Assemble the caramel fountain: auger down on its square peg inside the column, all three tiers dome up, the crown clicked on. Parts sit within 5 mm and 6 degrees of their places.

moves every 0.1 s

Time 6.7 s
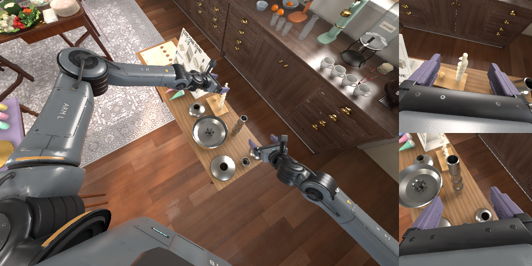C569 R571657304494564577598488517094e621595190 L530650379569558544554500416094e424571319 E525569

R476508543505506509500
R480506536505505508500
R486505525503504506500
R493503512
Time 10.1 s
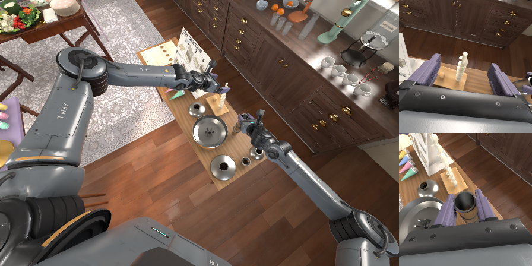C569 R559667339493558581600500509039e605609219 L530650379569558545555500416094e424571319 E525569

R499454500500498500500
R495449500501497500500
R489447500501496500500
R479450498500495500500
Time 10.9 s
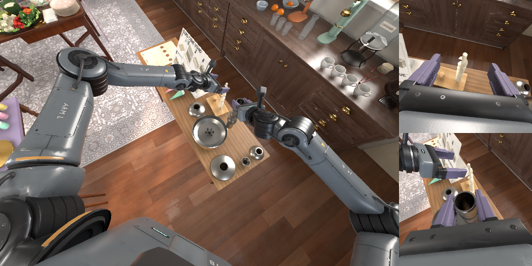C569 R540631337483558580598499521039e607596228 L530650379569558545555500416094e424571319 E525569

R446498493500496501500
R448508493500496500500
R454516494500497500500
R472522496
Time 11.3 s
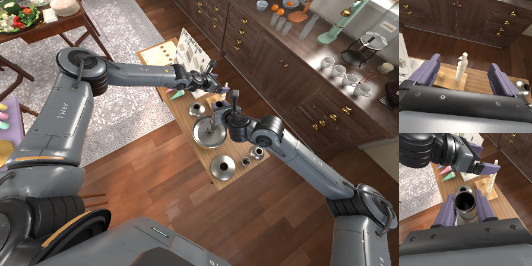C569 R517633334479558579597500526039e597600237 L530650379569558545555500416094e424571319 E525569

R490524498
R499516499
hold
hold
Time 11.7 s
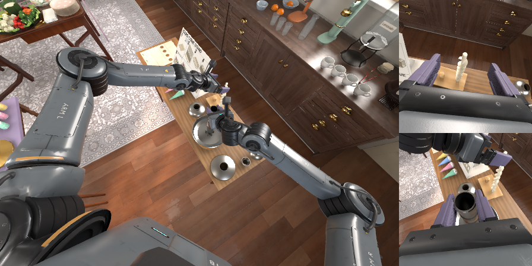C569 R514640334479558579596500526039e596603237 L530650379569558545555500416094e424571319 E525569

hold
R500500500
R500502500
R500504500
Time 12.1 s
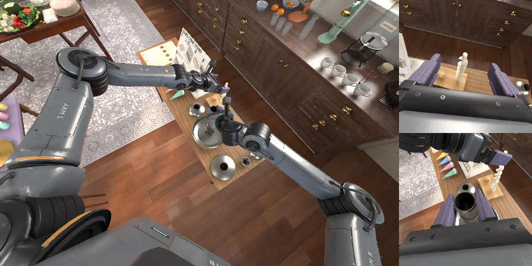C569 R514641334479558579596500526039e596603237 L530650379569558545555500416094e424571319 E525569

R500505500
R500505500
R500505500
R500505500
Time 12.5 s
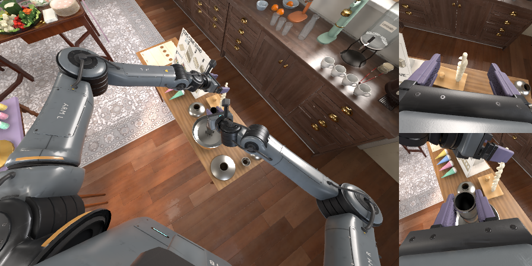C569 R514644334479558579596500526039e596604236 L530650379569558545555500416094e424571319 E525569

R500504500
R500505500
R500506500
R500505500
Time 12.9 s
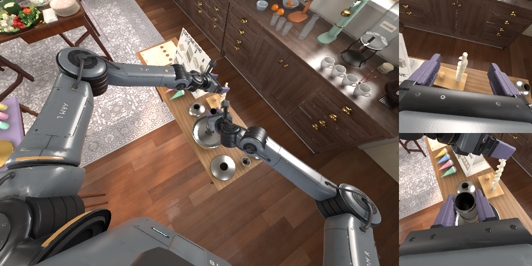C569 R514646334479558579597500526039e596604236 L530650379569558545555500416094e424571319 E525569

R500504500
R500505500
R500505500
R500505500
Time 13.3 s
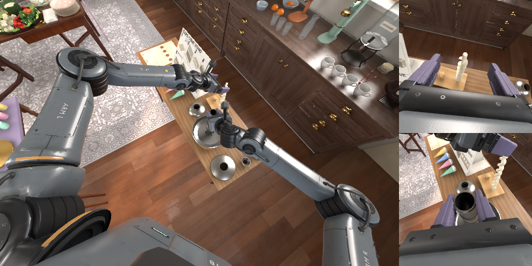C569 R514648334479558579597500526039e595605236 L530650379569558545555500416094e424571319 E525569

R500505500
R500504500
R500502500
R500501500
hold
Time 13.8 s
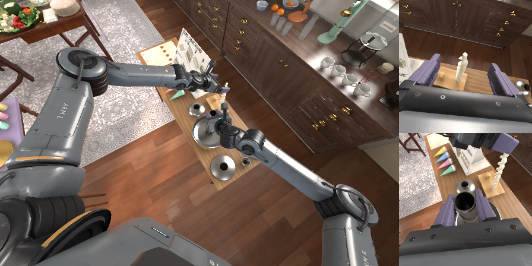C569 R514650334479558579597500526039e595606235 L530650379569558545555500416094e424571319 E525569

hold
R500501500500500500518
hold
hold
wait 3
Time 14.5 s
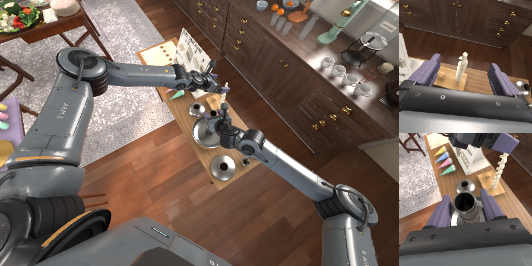C569 R514650334479558579597500526057e595606235 L530650379569558545555500416094e424571319 E525569

R502495494 L504503503500500500460
R505488484 L510509507500500500460
R509487473 L515513509500500500460
R511492465 L518515511
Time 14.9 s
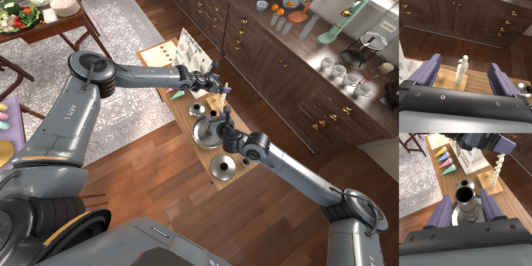C569 R516647329479558579597500526057e600605231 L533653381569558544555500416094e429574319 E525569

R512507463501501500500 L517515511
R513526467502501500500 L514512509501500500460
R512539469502501501523 L509507506501500500460
R512542469502502501500 L503503502500500500460
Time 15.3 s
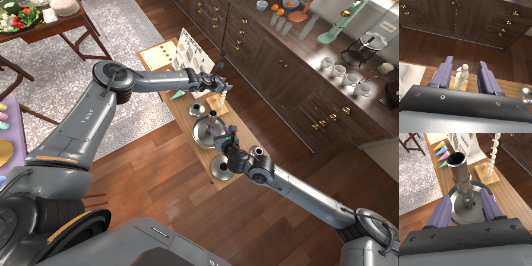C569 R522655312479556580597500525057e607608218 L540659386569557544554500416042e438580318 E525569

R513543469502502500500 L500500501500500500460
R513543470502502500500 L499500500500500500473
R513542470502502500500 L500500500
R512541469502502500500
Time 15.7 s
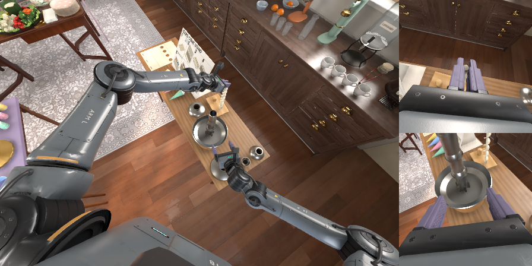C569 R527674298482554582598500522080e608614207 L540659386569557544554500416011e438580318 E525569

R513542469502502501500
R513542470502502501500
R513542470502502500500
R513542470502502500500e492513485
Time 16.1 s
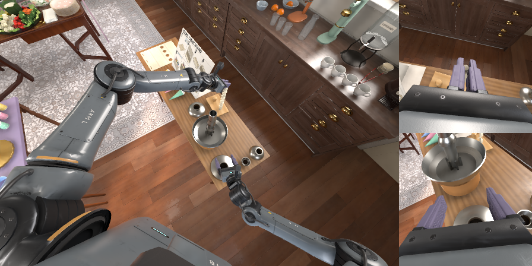C569 R533693284484552584598500519080e605621197 L540659386569557544554500416011e438580318 E525569

R511537473
R508528479501501500500
R505518487501501500500
R502508495
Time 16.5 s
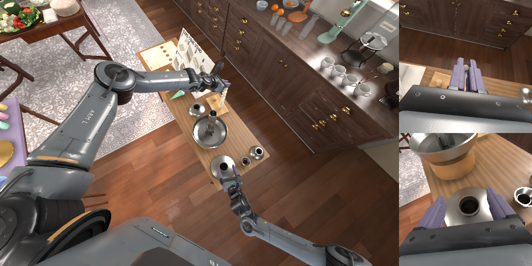C569 R537706275485550585598500518080e602626192 L540659386569557545554500416011e438580318 E525569

hold
hold
hold
L500489500
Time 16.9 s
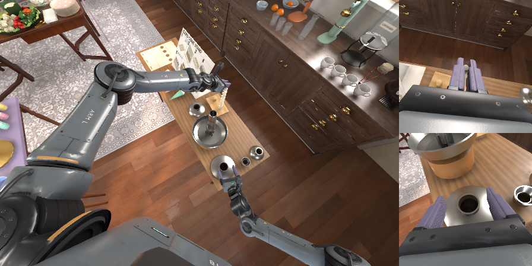C569 R537707274485550585598500518080e602626192 L540659386569557544554500416011e438580318 E525569

L500476499
L499467497
L499464493500499500500
Re501500500 L498460484e484469502
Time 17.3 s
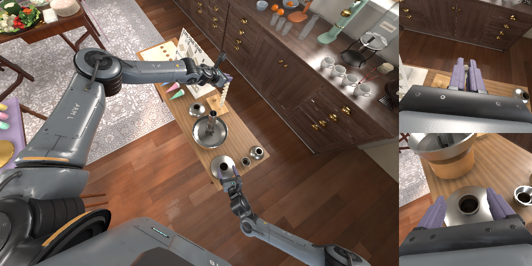C569 R537707274485550585598500518080e602626192 L540644383568557545555500417011e433572319 E525569

L497458477500498500500
L496458475
L497457474499498500500
L497457475499498500500
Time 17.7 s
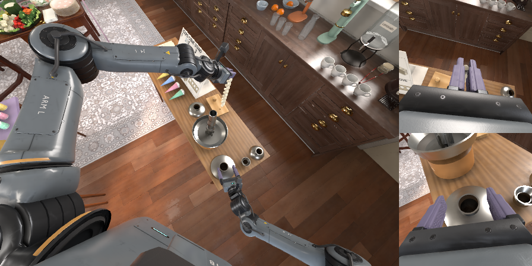C569 R537706274485550585598500518080e602626192 L538624372567557547558500418011e425558319 E525569

L497457475500498500500
L497457474500498500500
L497457474500497500500e492472493
L497457474
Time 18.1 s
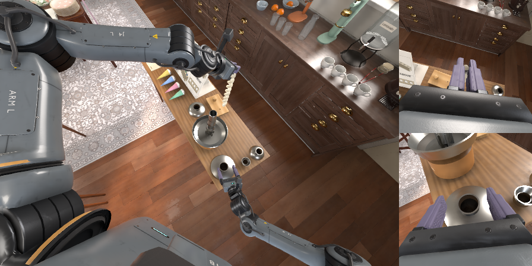C569 R537707274485550585598500518080e602626192 L536605360565557550561500420011e419547316 E525569

L497457475500498501500
L496458475499497501500
L497457474
L496457474500498500500e498473488
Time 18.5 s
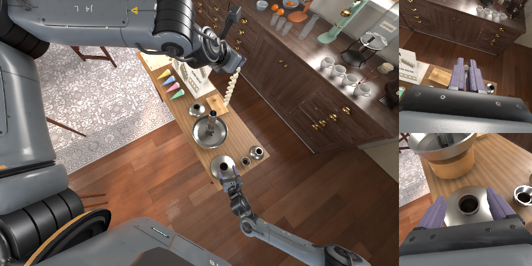C569 R537707274485550585598500518080e602626192 L535586348563558551563500422011e417536312 E525569

L494458474500497500500e497472487
L487462473500497500500e491476486
L478468474500497500500e483481486
L467481476499497500500e473490487
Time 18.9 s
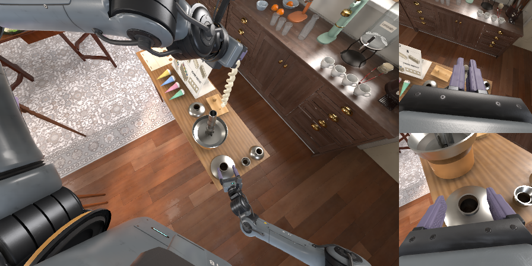C569 R537706274485550585598500518080e602626192 L527570337561557554566500425011e412525306 E525569

L463494480
L474509488500499500500
L489518495
L497514499
